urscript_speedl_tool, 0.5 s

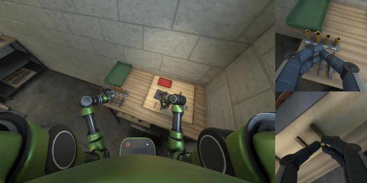R 227 763 332, 0 100 1, 55 0 -83, 1, tips 0 -10 145, 12 8 146, -12 9 146. L -220 660 398, 14 66 74, 98 0 -18, 0, tips 0 5 145, 12 -4 146, -12 -4 146. Base. Head 0 58. Camera 848, 0 85 53, 100 0 0

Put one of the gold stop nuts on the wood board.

speedl(in_tool([-0.007, 0.002, 0.014, 0.00, -0.01, -0.01]), a=5) # right
rq_move(255) # right
set_thumb([0.000, 0.000, 0.000]) # right
set_index([0.000, 0.000, 0.000]) # right
set_middle([0.000, 0.000, 0.000]) # right
speedl(in_tool([0.000, 0.000, 0.001, 0.00, 0.00, 0.00]), a=5) # left
rq_move(254) # left
set_thumb([0.000, 0.000, 0.000]) # left
set_index([0.000, 0.000, 0.000]) # left
set_middle([0.000, 0.000, 0.000]) # left
set_base([0.000, 0.000, 0.000])
set_head([0.00, 0.00])
